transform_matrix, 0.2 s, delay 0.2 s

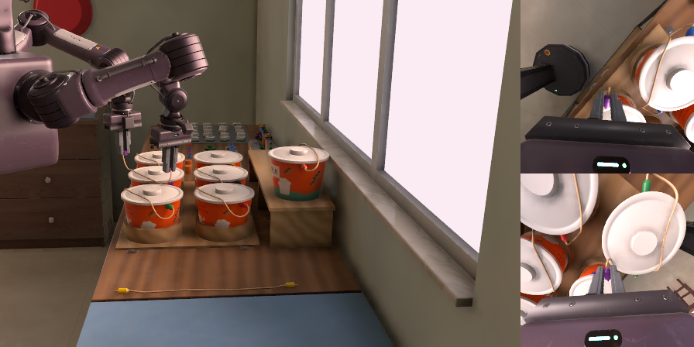R 445 -145 182, 0 13 -99, -100 7 1, 12. L 465 116 182, 0 0 -100, 100 -8 0, 12. Base. Camera -562 -1460 644, 70 66 -28, 69 -72 2
right matrix: -0.075 -0.997 0.001 0.445 -0.989 0.074 0.128 -0.145 -0.128 0.009 -0.992 0.182; gripper: 0.012
left matrix: 0.077 0.997 -0.005 0.465 0.997 -0.077 0.004 0.116 0.003 -0.005 -1.000 0.182; gripper: 0.012
base: 0.000 0.000 0.000

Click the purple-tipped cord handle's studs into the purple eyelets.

right matrix: -0.067 -0.998 0.010 0.482 -0.989 0.068 0.130 -0.136 -0.131 -0.001 -0.991 0.146; gripper: 0.008
left matrix: 0.068 0.998 0.006 0.500 0.998 -0.068 0.011 0.101 0.011 0.005 -1.000 0.145; gripper: 0.008
